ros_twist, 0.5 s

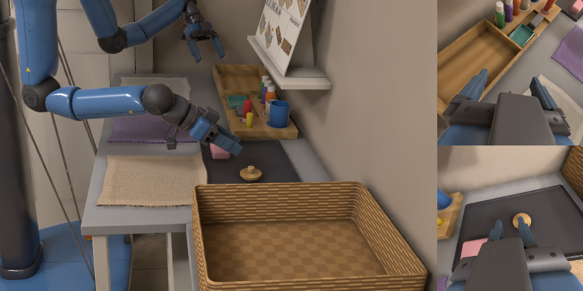R 533 -326 78, 84 1 -54, 1 -100 0, 34. L 520 323 127, 36 -56 -74, -84 -54 0, 94. Base. Camera 361 -1495 624, 10 90 -42, 99 -9 4

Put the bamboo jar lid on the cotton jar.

right_twist: {linear: {x: 0.027, y: -0.055, z: -0.040}, angular: {x: -0.01, y: -0.03, z: 0.00}}
right_gripper: {position: 0.034}
left_twist: {linear: {x: 0.000, y: 0.000, z: 0.000}, angular: {x: 0.00, y: 0.00, z: 0.00}}
left_gripper: {position: 0.094}
cmd_vel: {linear: {x: 0.000, y: 0.000}, angular: {z: 0.000}}
